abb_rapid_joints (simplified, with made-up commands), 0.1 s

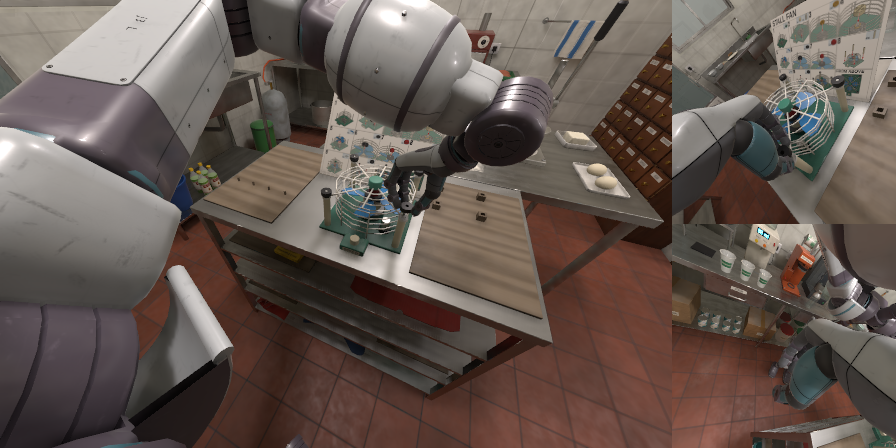R joints 167 53 -136 89 -46 115 32, 620 -439 284, 0 0 -100, -100 9 0, 36, tips 21 30 153, 30 86 155, 6 86 155. L joints 149 42 -116 122 87 -107 153, 621 222 163, -1 0 -100, -18 -98 0, 20, tips 21 -37 154, 30 -77 154, 6 -78 154. Torso joints 363. Base. Head 45 45. Camera 215 58 496, 50 50 -70, 71 -71 0
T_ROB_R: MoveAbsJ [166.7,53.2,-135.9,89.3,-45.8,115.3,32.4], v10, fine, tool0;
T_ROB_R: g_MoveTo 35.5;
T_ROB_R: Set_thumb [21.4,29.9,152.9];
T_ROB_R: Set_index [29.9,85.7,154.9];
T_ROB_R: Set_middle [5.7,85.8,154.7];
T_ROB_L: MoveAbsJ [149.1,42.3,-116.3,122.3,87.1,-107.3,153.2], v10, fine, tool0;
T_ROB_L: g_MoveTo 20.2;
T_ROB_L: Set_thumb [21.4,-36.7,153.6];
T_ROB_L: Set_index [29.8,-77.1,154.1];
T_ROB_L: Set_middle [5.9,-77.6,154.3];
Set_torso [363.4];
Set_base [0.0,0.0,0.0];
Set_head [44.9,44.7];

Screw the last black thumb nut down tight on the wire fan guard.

T_ROB_R: g_MoveTo 35.6;
T_ROB_R: Set_thumb [20.7,30.2,153.0];
T_ROB_R: Set_index [30.0,85.8,155.0];
T_ROB_R: Set_middle [5.6,85.6,154.7];
T_ROB_L: MoveAbsJ [148.6,42.4,-116.5,122.4,86.5,-107.0,153.4], v40, fine, tool0;
T_ROB_L: g_MoveTo 5.0;
T_ROB_L: Set_thumb [22.3,-47.2,151.3];
T_ROB_L: Set_index [29.5,-71.4,152.3];
T_ROB_L: Set_middle [5.7,-72.2,152.3];
Set_base [0.0,0.1,0.0];
Set_head [44.8,44.7];
